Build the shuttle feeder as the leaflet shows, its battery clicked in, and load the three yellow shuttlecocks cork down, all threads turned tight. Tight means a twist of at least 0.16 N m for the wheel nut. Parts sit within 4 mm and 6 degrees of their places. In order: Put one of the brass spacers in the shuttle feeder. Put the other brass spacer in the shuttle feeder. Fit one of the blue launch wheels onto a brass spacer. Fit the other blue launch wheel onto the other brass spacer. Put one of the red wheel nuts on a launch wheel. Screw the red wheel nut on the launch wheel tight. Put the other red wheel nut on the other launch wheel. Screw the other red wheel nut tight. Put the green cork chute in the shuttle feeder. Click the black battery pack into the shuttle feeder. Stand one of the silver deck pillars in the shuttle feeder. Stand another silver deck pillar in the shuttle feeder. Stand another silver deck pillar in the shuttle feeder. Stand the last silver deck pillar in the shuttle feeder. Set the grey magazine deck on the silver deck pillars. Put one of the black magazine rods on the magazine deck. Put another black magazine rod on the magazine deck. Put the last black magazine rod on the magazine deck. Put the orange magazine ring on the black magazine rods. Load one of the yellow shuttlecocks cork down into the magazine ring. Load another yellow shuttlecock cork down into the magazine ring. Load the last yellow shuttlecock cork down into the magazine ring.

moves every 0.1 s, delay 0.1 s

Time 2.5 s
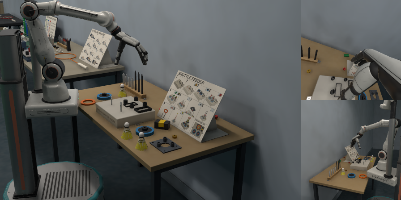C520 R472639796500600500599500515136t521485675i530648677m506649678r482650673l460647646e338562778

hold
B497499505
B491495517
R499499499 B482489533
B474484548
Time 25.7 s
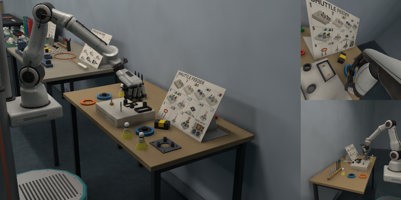C520 R475681743501600500583499445007t524546655i525585656m509564590r485560580l469559573e355561759

R462497528501503502500
R471507522500502502500
R481514515
R490514508501501502500
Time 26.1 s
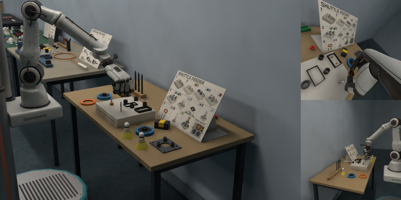C520 R461681753501600499581498441007t524546655i525585656m509564590r485560580l469559573e346559760

R495511503
hold
hold
hold
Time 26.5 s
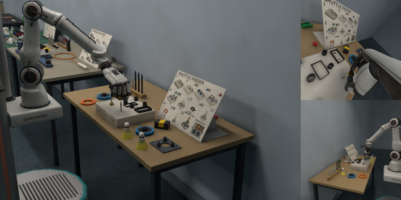C520 R459685755500600500580500440007t524546655i525585656m509564590r485560580l469559573e347559760

R500500500
hold
hold
hold
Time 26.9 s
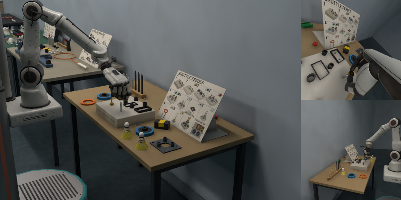C520 R459685755500600500580500440007t524546655i525585656m509564590r485560580l469559573e347559760

hold
hold
R500500499
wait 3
R500501500499500500500
R500502500498500500500
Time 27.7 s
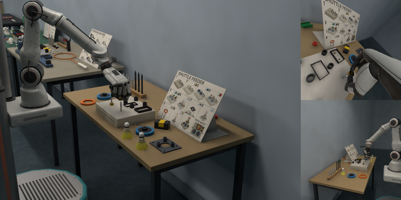C520 R459685755500600500580500440007t524546655i525585656m509564590r485560580l469559573e348560760

R501504500497500500500
R501505499496500500500
R501505499
R500504500
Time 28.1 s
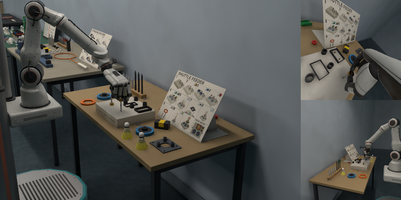C520 R460687754499600495580498440007t524546655i525585656m509564590r485560580l469559573e350560761

R499504500499500500500
R499505500
R500505500
R500503500
